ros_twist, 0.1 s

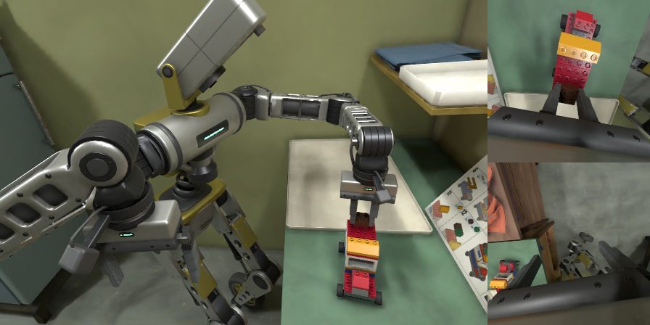R 289 -340 270, 0 0 -100, -81 -59 0, 110. L 475 87 128, 0 0 -100, -95 -32 0, 30. Base. Camera 587 -455 609, -56 66 -51, 80 60 -10

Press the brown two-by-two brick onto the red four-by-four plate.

right_twist: {linear: {x: 0.000, y: 0.000, z: 0.000}, angular: {x: 0.00, y: 0.00, z: 0.00}}
right_gripper: {position: 0.110}
left_twist: {linear: {x: 0.000, y: 0.000, z: -0.010}, angular: {x: 0.00, y: 0.00, z: 0.00}}
left_gripper: {position: 0.000}
cmd_vel: {linear: {x: 0.000, y: 0.000}, angular: {z: 0.00}}
